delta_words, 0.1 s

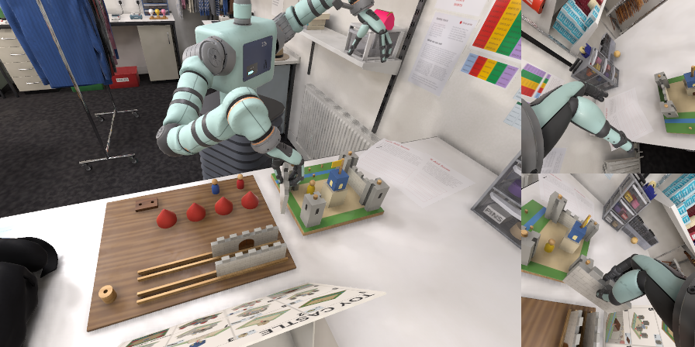R 75 409 456, 0 100 0, 99 0 -13, 6, tips 12 29 104, 18 46 106, 4 48 105. L 321 212 801, 0 100 0, -82 0 57, 81, tips 13 10 103, 18 -89 104, 3 -90 105. Base. Camera 1567, 2 65 76, 100 -4 0

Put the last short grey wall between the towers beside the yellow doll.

R right 30 up 9 away 41 tipaway 1 ccw 10 close 6t501508498i499493497m499497499 L right 0 B500500500
